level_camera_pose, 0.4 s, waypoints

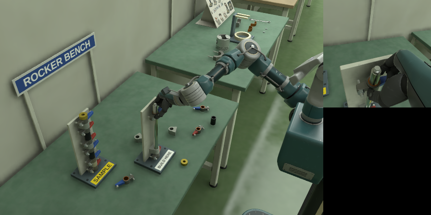R -24 807 971, -47 88 -7, -32 -10 94, 14, tips 16 26 124, 15 65 125, 7 45 63, -10 43 56, -22 42 51. Base. Camera 1825, 0 63 78, 100 0 0
R494702493453588493468490594014t500500500i500500500m500500500r500500500l500500500 B500500500

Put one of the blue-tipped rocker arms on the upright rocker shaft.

R494724493453588493468490594000t501518495i502483494
